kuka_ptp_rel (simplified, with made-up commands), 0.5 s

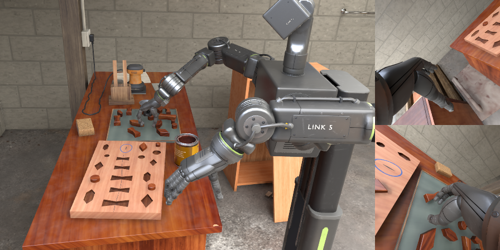R joints 99 66 -115 119 46 -64 83, 510 -290 66, 1 0 -100, 96 -27 1, 35, tips 12 15 104, 20 63 105, 5 63 105, -8 34 56, -18 33 50. L joints 46 127 -40 123 113 -50 8, 353 446 272, 0 0 -100, -100 0 0, 81, tips 13 10 103, 18 -89 104, 3 -90 105, -11 -90 102, -24 -88 86. Torso joints 789. Base. Camera 393 1040 720, -3 -90 -44, -100 1 4

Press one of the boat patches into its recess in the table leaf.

R: PTP_REL {A1 -0.55, A2 14.02, A3 0.82, A4 0.11, A5 1.26, A6 5.96, A7 -11.98}
R: GRIP(35.3)
L: PTP_REL {A1 -0.25, A2 -0.20, A3 0.16, A4 -0.16, A5 -0.11, A6 -0.01, A7 0.09}
